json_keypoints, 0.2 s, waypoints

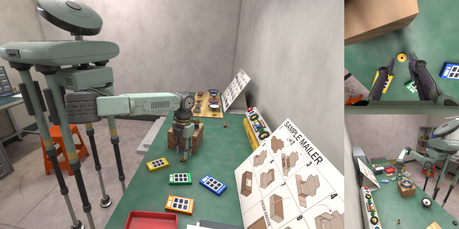R 643 68 53, 0 0 -100, 99 -17 0, 36. Base. Camera 947 -542 533, -47 79 -40, 87 50 -2
{"arm": {"points": [642.4, 68.0, 173.2, 614.8, 72.7, 53.1, 670.2, 63.4, 53.2]}, "base": [0.0, 0.0, 0.000]}

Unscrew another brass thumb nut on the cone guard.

{"arm": {"points": [639.2, 74.1, 219.7, 615.3, 88.9, 99.7, 663.1, 59.5, 99.7]}}
